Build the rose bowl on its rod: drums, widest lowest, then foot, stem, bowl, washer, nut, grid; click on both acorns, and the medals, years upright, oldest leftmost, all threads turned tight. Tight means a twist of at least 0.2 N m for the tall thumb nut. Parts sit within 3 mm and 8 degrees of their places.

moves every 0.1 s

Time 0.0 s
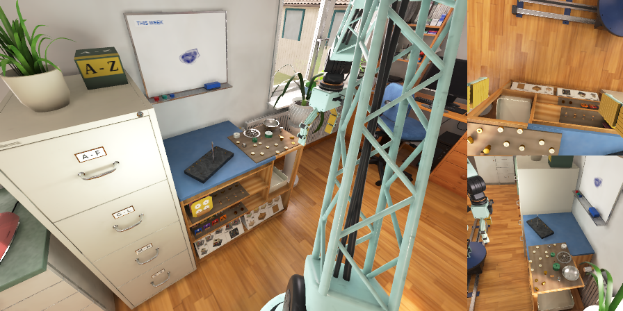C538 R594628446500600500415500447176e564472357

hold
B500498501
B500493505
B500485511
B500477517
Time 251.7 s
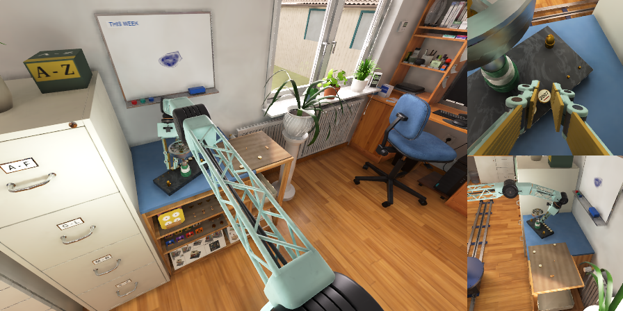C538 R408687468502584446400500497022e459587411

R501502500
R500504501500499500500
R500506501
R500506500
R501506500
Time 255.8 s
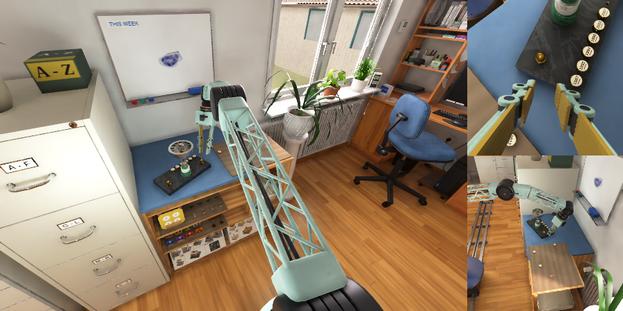C538 R455684503488593466410504543037e493573422

R547508533507514499500
R542511530506513500500
R529514522505509500500
R517513513503505499500
R506508505502502499500
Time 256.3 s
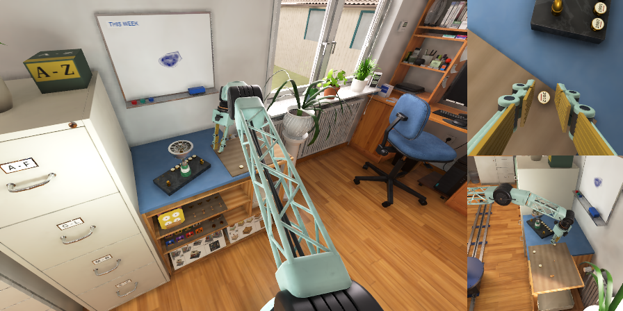C538 R474690516482595475420500560037e507575425

R501504502502501499500
hold
hold
hold
hold
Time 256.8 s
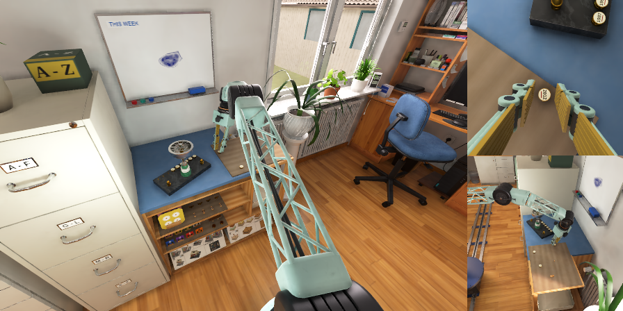C538 R474691516482596477420500561037e507573425

R500506500
R500512499500501500500
R500511499
R500505500
hold
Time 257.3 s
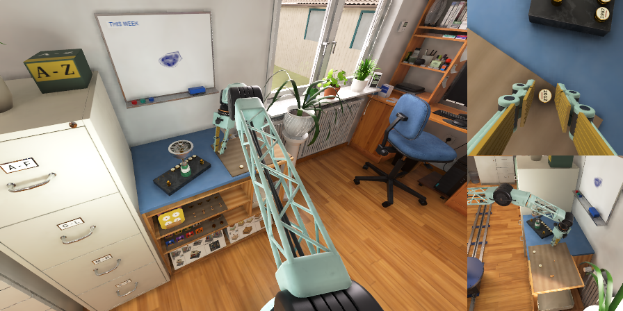C538 R474694516482596477421500561037e507575425

hold
R500500500500500500474
hold
hold
hold
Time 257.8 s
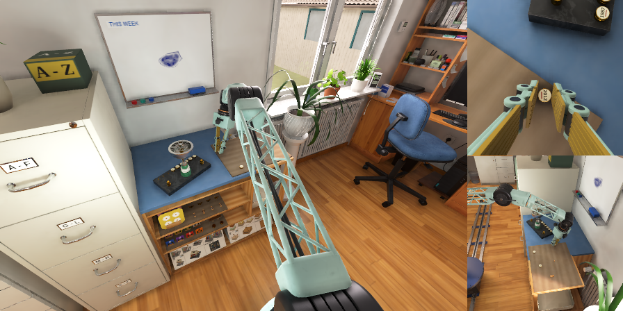C538 R474694516482596477421500561023e507575425

hold
hold
hold
hold
R498489499500499500500
R495478497501495500500
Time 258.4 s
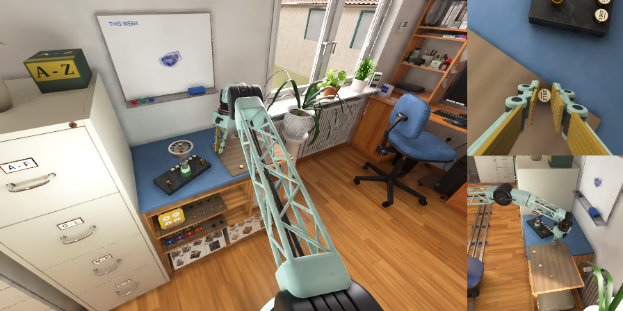C538 R473692515482596477420500560022e507574425

R484471492504486499500
R471475486506476499500
R462484480506468497500
R459492479506464497500
R458498479506464497500
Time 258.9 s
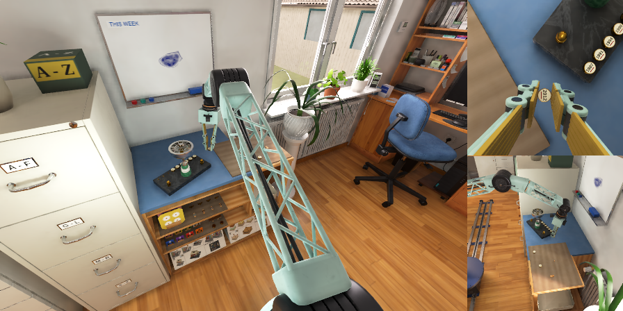C538 R457683507495598481401497513022e493558418

R459498479505464497500
R460498479504464498500
R459499480504463498500
R460498479503463498500
R460498480503464498500
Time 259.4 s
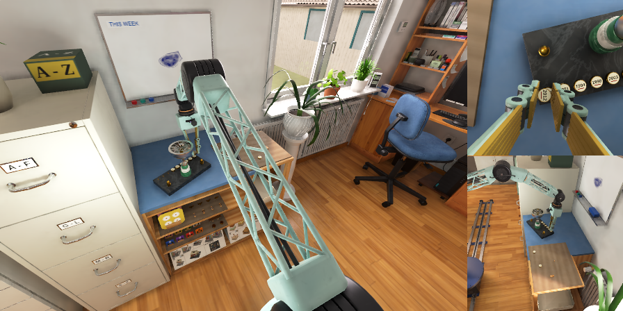C538 R435682497508599490415502447022e473549408

R460498480503464498500
R460499480502464497500
R461499480502464497500
R461499481502464497500
R462497480501464497500
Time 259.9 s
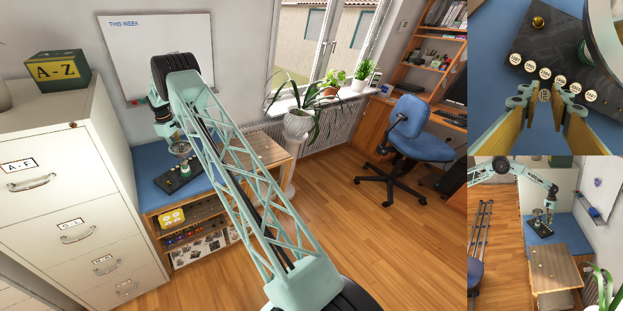C538 R416682487516599501461507408022e456543397

R463498479501463496500
R469500476500464495500
R476498472500464495500
R485498468499464494500
R493498464498465493500
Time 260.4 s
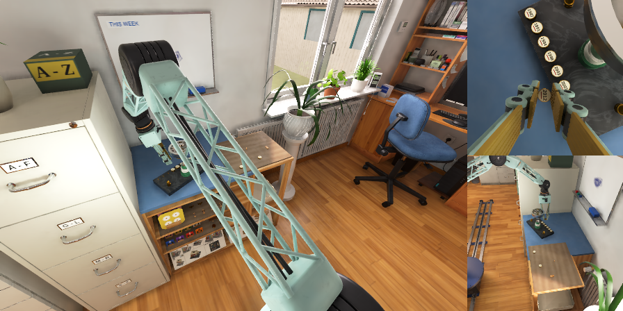C538 R401681472520597515536507407022e444534384

R499502464497468493500
R505505468496473494500
R507513480497483496500
R507518493498492498500
R504514500498498499500
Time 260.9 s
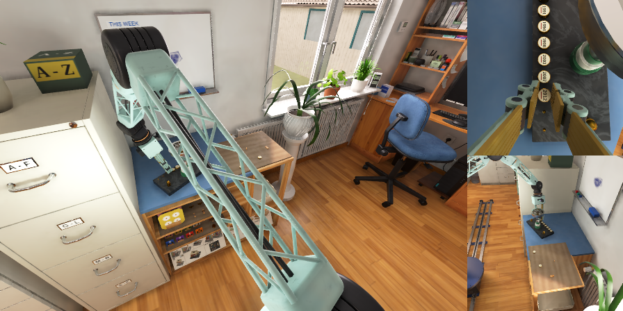C538 R403687461522596520566501425022e441526376

hold
hold
hold
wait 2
R500501499500499500500
R500503499
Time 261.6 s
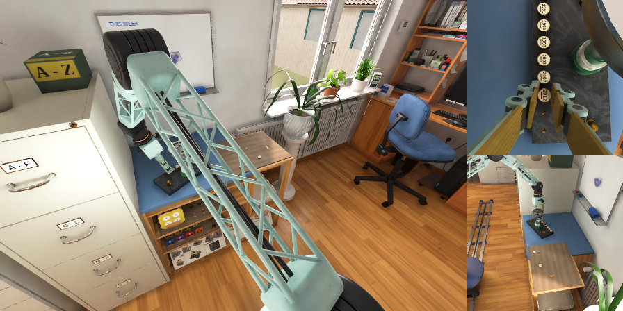C538 R403687461522596519566500425022e441527377

R500505500500499500500
R500507500
R500506500
R500505500
R501506500
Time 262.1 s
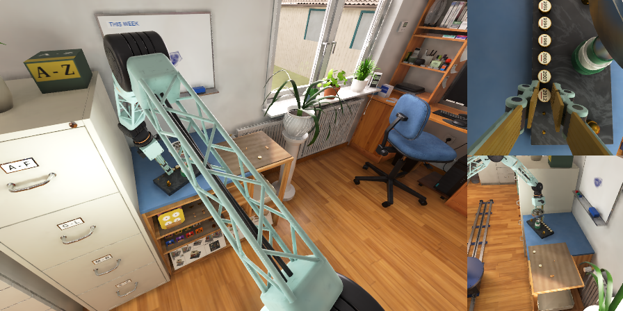C538 R403689461522596519567500426022e440528378

R501506500
R501507500
R501508500
hold
R501507500
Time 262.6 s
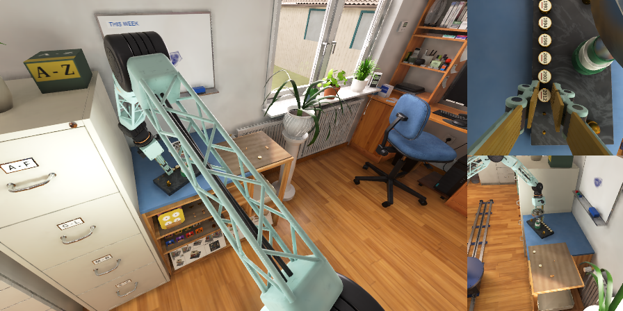C538 R403689461521596519567500426022e440529378

R501503499
R500499499
hold
R500500499
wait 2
R500500499500500500510
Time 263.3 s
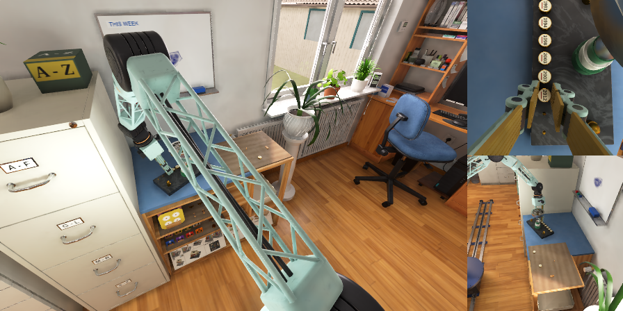C538 R403689461521596520567500426022e440528378

R500500499500500500507
hold
hold
hold
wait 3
R500495500
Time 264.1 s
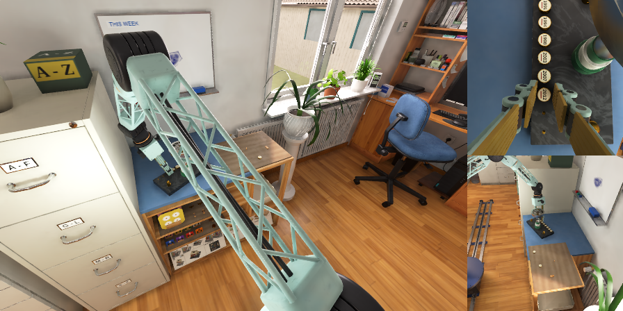C538 R403689461521596520567500426029e440528378

R500489501500500500508
R497486504500501500500
R492487510500503501500
R482490523500506502500
R473493536501509504500
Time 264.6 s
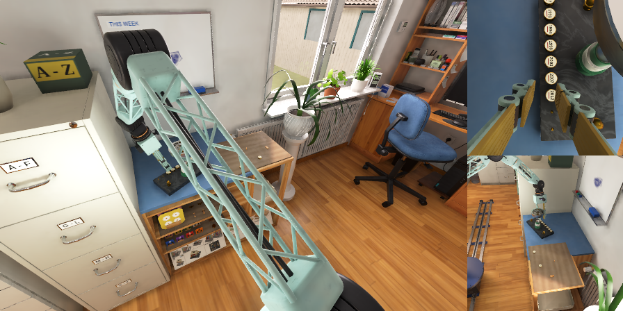C538 R399683466521596519564502423037e441529378

R471499546501512506500
R479501551501513507500
R500501552502514507500
R522502549502514508500
R541500544503513508500
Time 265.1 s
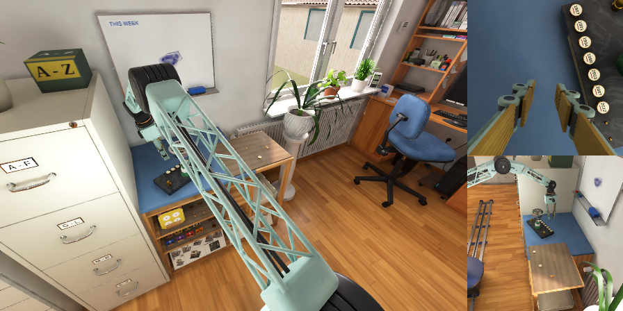C538 R394682488517598514545505411037e444549392

R550500540503513508500
R555500535502513507500
R558499530501513507500
R561499518500513506500
R563500504500514506500
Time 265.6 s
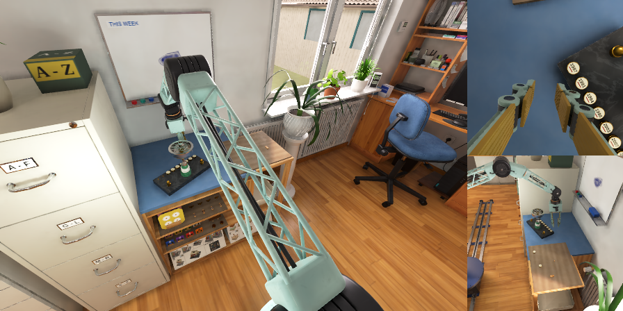C538 R424683506507599513518511402037e465544402

R562499490500514506500
R562498482499513505500
R561498478498513504500
R561499477497513504500
R561500477497513504500
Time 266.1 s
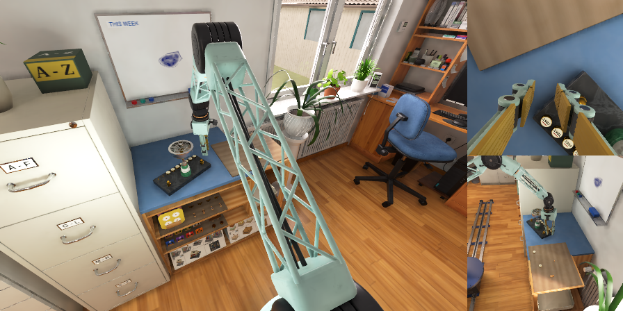C538 R457682498500599512492512401037e487524401

R561499478496513504500
R560500479496513504500
R561500478496513504500
R560499478496513504500
R559501478495512504500
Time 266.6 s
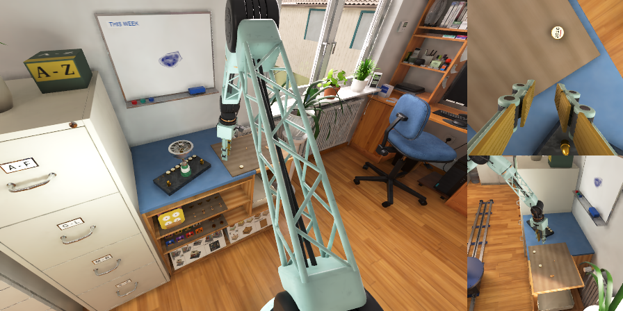C538 R489682485493599510467507406037e509511399

R555508480495511503500
R548516483496510502500
R531520489497507501500
R515520494
R504514499
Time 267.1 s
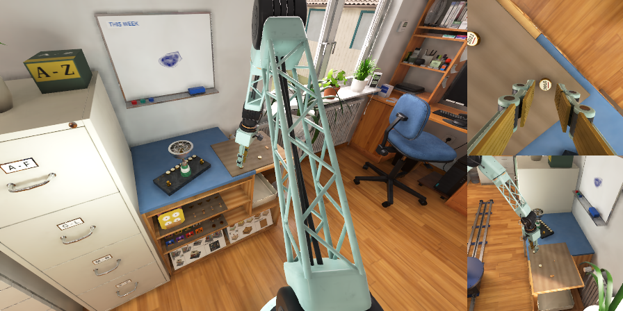C538 R510690478488599507453500411037e524512401

R501505500499500499500
hold
hold
R499507500
R499513500500499499500
